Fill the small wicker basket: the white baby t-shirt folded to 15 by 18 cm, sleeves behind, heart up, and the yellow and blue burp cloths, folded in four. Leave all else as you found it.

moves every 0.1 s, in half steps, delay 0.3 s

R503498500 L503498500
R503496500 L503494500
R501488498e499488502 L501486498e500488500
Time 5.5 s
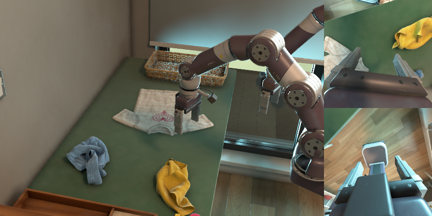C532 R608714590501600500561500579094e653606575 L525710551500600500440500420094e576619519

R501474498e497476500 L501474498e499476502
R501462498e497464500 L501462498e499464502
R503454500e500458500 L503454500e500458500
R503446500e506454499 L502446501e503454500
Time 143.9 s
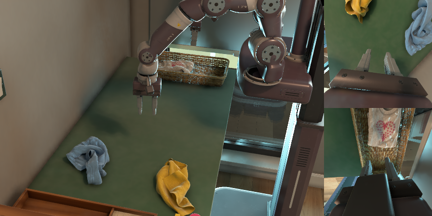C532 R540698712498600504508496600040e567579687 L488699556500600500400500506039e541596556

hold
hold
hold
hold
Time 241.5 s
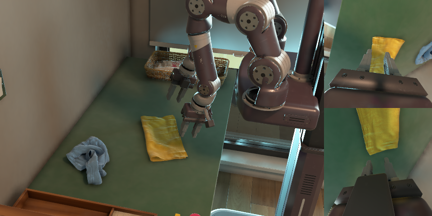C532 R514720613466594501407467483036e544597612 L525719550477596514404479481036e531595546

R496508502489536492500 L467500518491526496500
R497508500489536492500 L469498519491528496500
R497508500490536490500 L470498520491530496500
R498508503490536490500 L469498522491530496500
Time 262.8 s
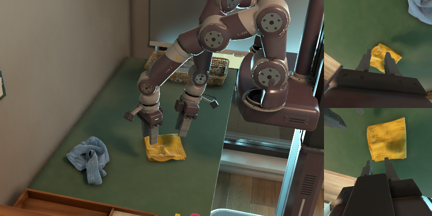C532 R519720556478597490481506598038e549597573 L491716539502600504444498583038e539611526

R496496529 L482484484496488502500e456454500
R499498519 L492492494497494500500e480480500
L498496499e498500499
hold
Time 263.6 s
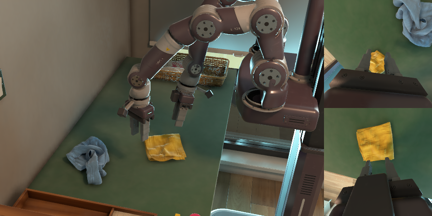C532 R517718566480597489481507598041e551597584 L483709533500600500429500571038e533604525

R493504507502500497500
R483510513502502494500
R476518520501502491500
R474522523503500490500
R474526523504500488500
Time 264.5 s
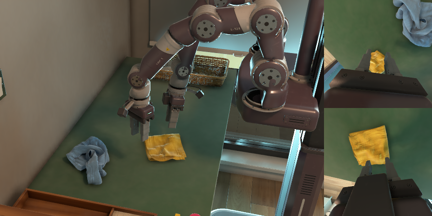C532 R510723571489599492483506598041e543602586 L483709533500600500429500571038e533604525

R486540509499500492500
R493534507497500493500
R496522505
R499510502
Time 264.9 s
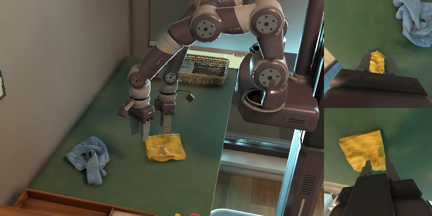C532 R506730574497600494483506598041e537612588 L483709533500600500429500571038e533604525

R500502500
hold
hold
R502504501
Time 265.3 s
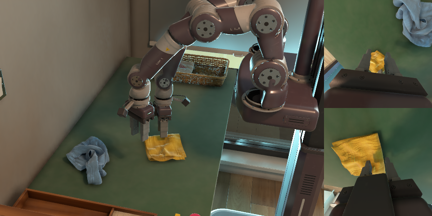C532 R504737575501600492483508598041e534618589 L483709533500600500429500571038e533604525

R502510501
R503516502
R502518504
R502516504
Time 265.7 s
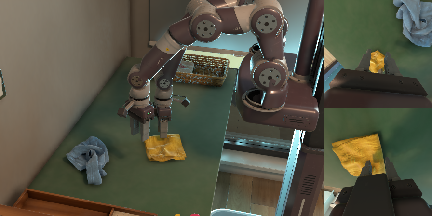C532 R504738575501600492483508598041e534618589 L483709533500600500429500571038e533604525

R502512501
hold
R502500501
hold
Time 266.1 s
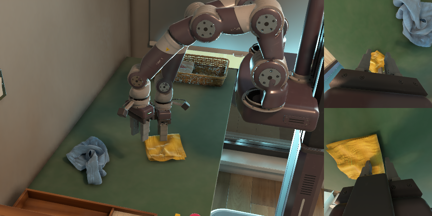C532 R504742576501600492483508598041e533622589 L483709533500600500429500571038e533604525

hold
R502502501
R502504501
hold
hold
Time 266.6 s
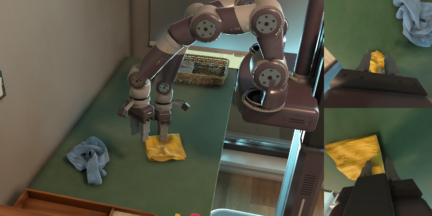C532 R504743576501600492483508598041e533622589 L483709533500600500429500571038e533604525

hold
R503502500
R503504500
R502502501
hold
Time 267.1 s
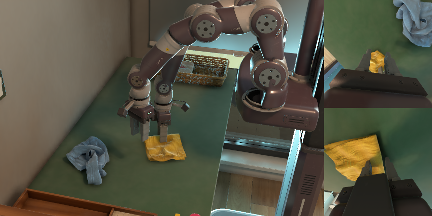C532 R504743576501600492483508598041e533623589 L483709533500600500429500571038e533604525

hold
hold
R502502501
R502504501
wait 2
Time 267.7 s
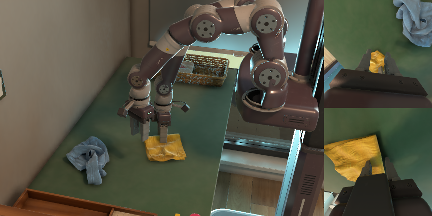C532 R504744576501600492483508598041e533624589 L483709533500600500429500571038e533604525

hold
R504500498500500500493
R504500495500500500485
R503500492
R504500495500500500490
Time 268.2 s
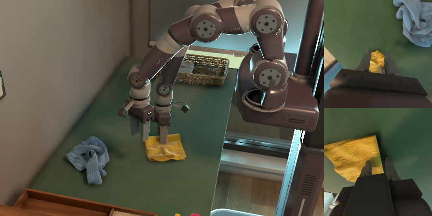C532 R504745576501600492483508598041e533624589 L483709533500600500429500571038e533604525

R504500495
R504500495500500500492
R504500495
R505500494500500500494
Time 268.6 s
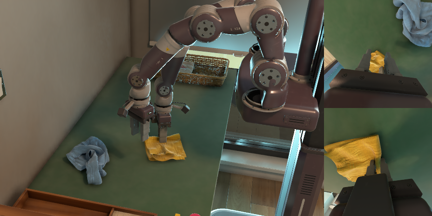C532 R504745574501600492483508598017e533625588 L483709533500600500429500571038e533604525

R503500492500500500494
R503502492500500500494
R502500497500500500494
R503500500500500500495
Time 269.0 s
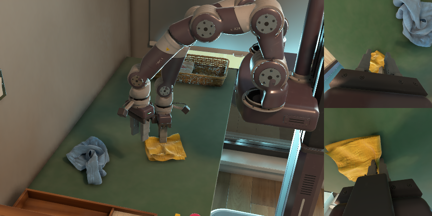C532 R504744573501600493483508598011e533624587 L483709533500600500429500571038e533604525

hold
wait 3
R502486504497500500500
R502470511
R502456521497500498500
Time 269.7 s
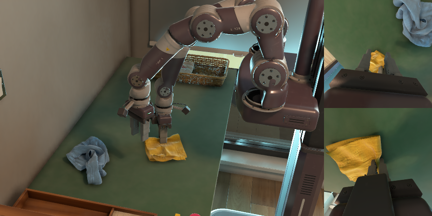C532 R504744572501600493483507598011e533625587 L483709533500600500429500571038e533604525

R504448528497500498500
R506444532498502499500
R507446535
R507448537500502500500
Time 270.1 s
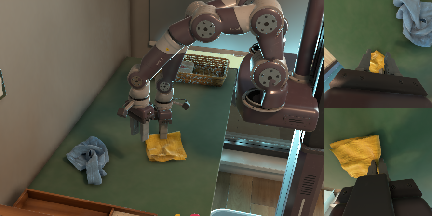C532 R504739574502600491483509598011e534619589 L483709533500600500429500571038e533604525

R509448539500504500500
R511450540
R511454543501502498500
R512458548501504498500
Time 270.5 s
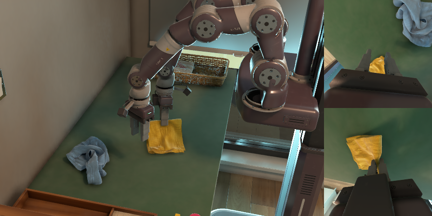C532 R505728582501599490484511598011e537609595 L483709533500600500429500571038e533604525

R512462551500504500500
R516470553500504500500
R516478556503506500500
R519482559503508500500
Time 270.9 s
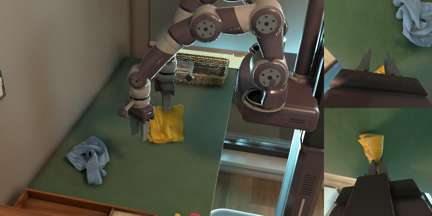C532 R507719589501599489487511599011e540599601 L483709533500600500429500571038e533604525

R522484558503508500500
R528488557503508500500
R529490556503508500500
R529490556503508500500
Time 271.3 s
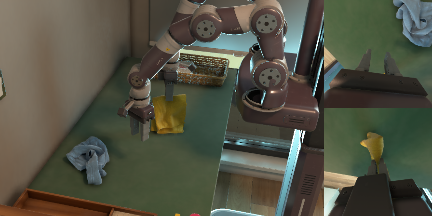C532 R510713601501599490491510599011e544594609 L483709533500600500429500571038e533604525

R530490557503508500500
R532490555503508500500
R532492555503506500500
R534494555503506500500
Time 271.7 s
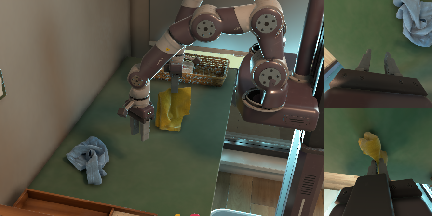C532 R516710614500600491497509600011e547591616 L483709533500600500429500571038e533604525

R533494556503508500500
R533496556501508498500
R532496555503508500500
R533498554503506500500
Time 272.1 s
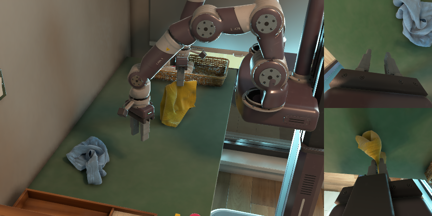C532 R522709626500600492502508600011e552588623 L483709533500600500429500571038e533604525

R533498554503506500500
R532498555500508500500
R532498555500508500500
R532500555500506500500
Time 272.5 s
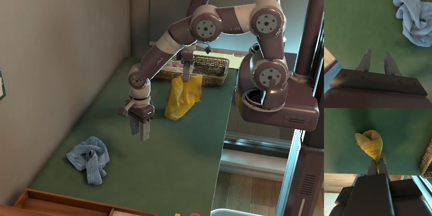C532 R529708638499600492508508599011e556587631 L483709533500600500429500571038e532604525

R532500555501506498500
R532498555501506498500
R533498556502506501500
R534500555502506501500
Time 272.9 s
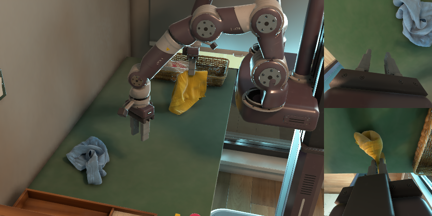C532 R536708650499600492513508599011e561587638 L483709533500600500429500571038e532604525

R533500554501508498500
R533498554501506498500
R531498552500506500500
R525498543500506500500
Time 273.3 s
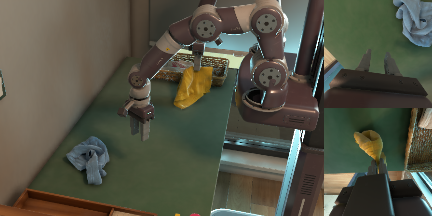C532 R543708662498600492518509598011e566588645 L483709533500600500429500571038e532604525

R520500530
R511498515
hold
hold
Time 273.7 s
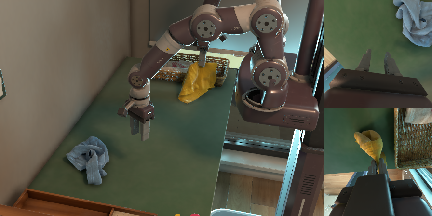C532 R549708672498600491522509597011e570589652 L483709533500600500429500571038e532604525

hold
hold
hold
hold
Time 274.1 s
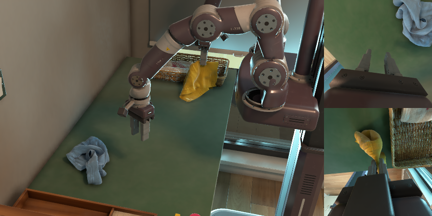C532 R550708674498600491523509597011e571589653 L483709533500600500429500571038e532604525

R502498497
hold
hold
hold
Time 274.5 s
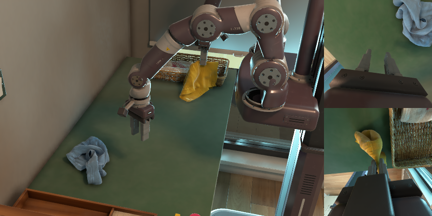C532 R550708674498600491523509597011e571589653 L483709533500600500429500571038e532604525

hold
hold
hold
R501498498
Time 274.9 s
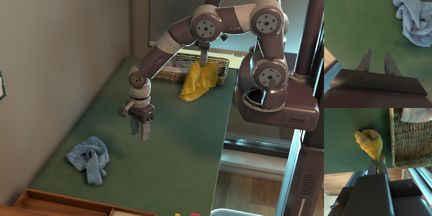C532 R550708674498600491523509597011e571589653 L483709533500600500429500571038e532604525

L503498500502500501503
R498488499503502500500e496488499 L498498506501496506500
R495472496503506500500 L493496517503490512500
R489458495506510499500 L489496529506486519500
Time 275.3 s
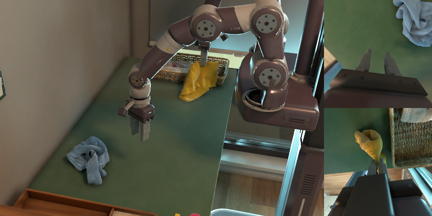C532 R550708674498600491523509597011e571589653 L483709533500600500429500571038e532604525

R484450491507512497500 L489494536510482524500
R475446487507514497500 L489490539510480527500
R467448484506514499500 L492490539513480527503
R462454480504520498500 L493490537514482522500
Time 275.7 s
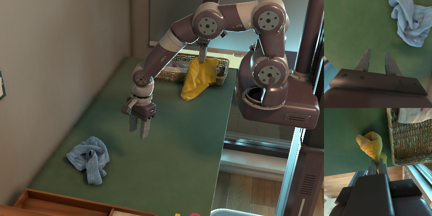C532 R549703674498600494527506596011e571585650 L481709537492600502425493566041e534603526

R460458473501526498500e496488482 L495490534513484519500e513488509
R459464468500530500500 L500490530513486517500e511490508
R457466464502530501500e496490482 L503490527514488515500e514492505
R458472462502528501500e495496484 L505492524512490514500e511496505
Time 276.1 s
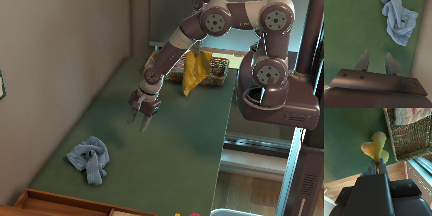C532 R541691670500600499541500591011e570578642 L479707546472596508419472552044e540601529

R458474459499526502500e490494473 L505492521512492511503e508494506
R458476459499526502500 L505492521510492510500
R456480458499526502500 L503492520510492510500
R455482457499528502500e491498489 L505492521511492508500e526510499
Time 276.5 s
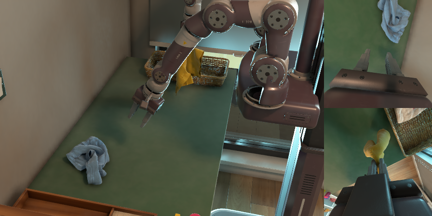C532 R531685663500600501560499580010e568575636 L479706552460591513419459541044e542599530

R456484458499528502500e481502479 L508490523513490509500e520506502
R457486457499528502500e479500482 L508490526516492509500
R456486455499528502500e476502482 L508488526516492509500
R456488455499530502500 L510490527517492507500
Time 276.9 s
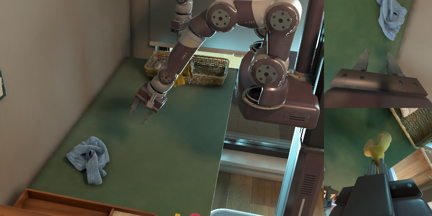C532 R523681655500600500573500569010e565574631 L480704556454587517419451534047e545599531

R455490457499528502500 L512488528517492507503
R455490457499528502500 L512488528519492509500
R456492458499530502500 L513486529519492509500
R464494464499526502500 L518486530522494501500
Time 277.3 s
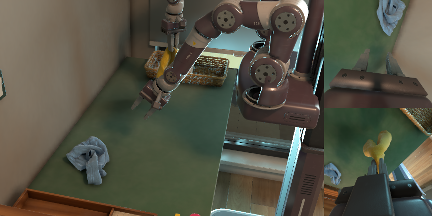C532 R512679645500600500587500549010e561574626 L481702562447581524421442521047e549599531

R473494473499518502500 L519488531524498490500
R481496479500514500500 L520488534526502482500
R483498483500510500500 L520490534528504476500
R483498485499508502500 L521490532529504474500
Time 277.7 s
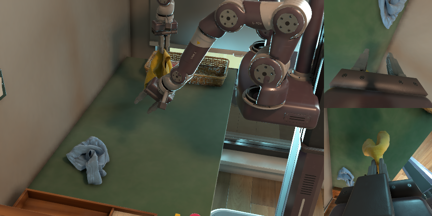C532 R503678638500600500595500532010e556576623 L484700568442576531423437509050e552599532

R486496485499508502500 L522490531529504474500
R491496486500508500500 L522488531526506474500
R491496486500508500500 L522488531526506474500
R491498489500508500500 L520486530529504474500
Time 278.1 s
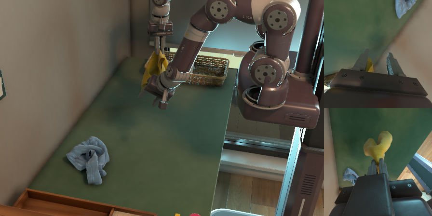C532 R498677634500600500597500523010e553578621 L488697576456576548413451498050e544593534

R491498491500506500500 L519486529528504476500
R493498493499508502500 L519486529528504476500
R496498492499508502500 L519486529528504476500
R497498493500508500500 L519484529528504476500
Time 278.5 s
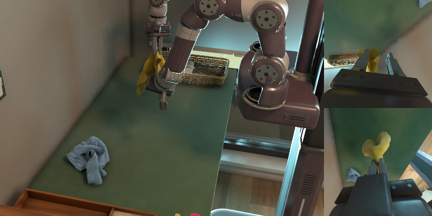C532 R496677631500600500598500517010e552579620 L492695582472571564405469492050e536591534

R496498495500508500500 L518484526526504474500
R498498496500506500500 L516486522524504478500
R501498498500504500500e498504499 L511488515519504484500e468510504
R503498500500502500500e500502500 L506492509511502491500
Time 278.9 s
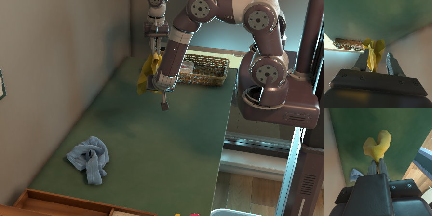C532 R495677630500600500599500511010e551579619 L496692589486561578401489491050e530593534

R503498500500502500500
hold
L503498500
hold
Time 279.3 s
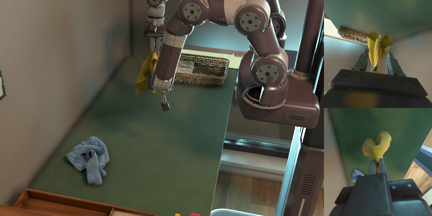C532 R494677629500600500600500508010e551579619 L497690592493553585400500492050e525595535

L503498500
hold
hold
hold
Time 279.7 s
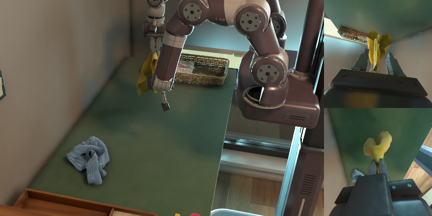C532 R494677629500600500600500508010e551579619 L497690592493553585400500492050e525596535

hold
hold
hold
hold
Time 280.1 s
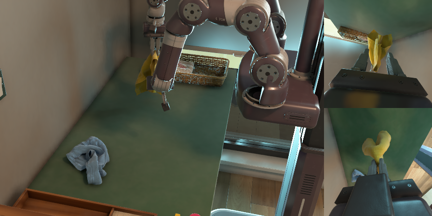C532 R494677629500600500600500508010e551579619 L497690592493553585400500492050e525596535

hold
hold
hold
hold
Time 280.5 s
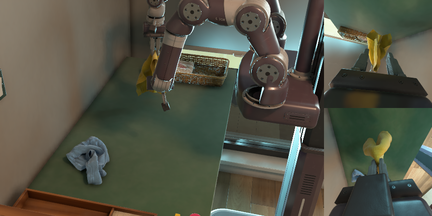C532 R494677629500600500600500508010e551579619 L497690592493553585400500492050e525595535

hold
hold
hold
hold
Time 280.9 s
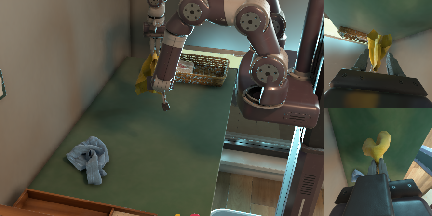C532 R494677629500600500600500508010e551579619 L497690592493553585400500492050e525595535

hold
hold
hold
hold
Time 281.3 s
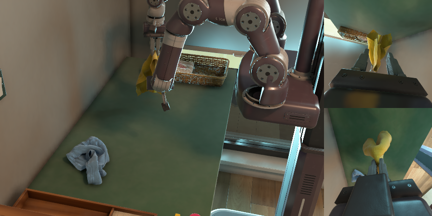C532 R494677629500600500600500508010e551579619 L497690592493553585400500492050e525595535

hold
L504508505503502500497
L505516511507504500495
L504524518512506501500
L505528521512506501497
L507528525513508502500
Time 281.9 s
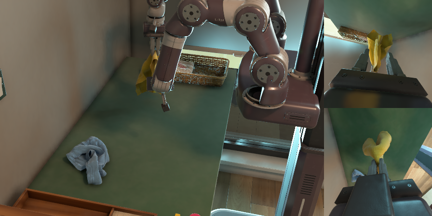C532 R494677629500600500600500508010e551579619 L498692593494552585400501493045e524596535

L507524527514508501497
L508522530514508501500
L506522532512508501500
L507520535509506501500
